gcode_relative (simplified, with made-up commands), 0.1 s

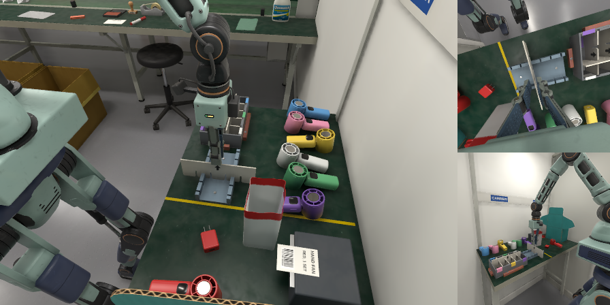R 440 141 903, 0 0 -100, -2 100 0, 16. Base. Camera 555 -301 1362, -14 70 -71, 98 18 -1

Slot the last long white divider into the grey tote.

G91 G1 X-0.4 Y0.9 Z-5.0
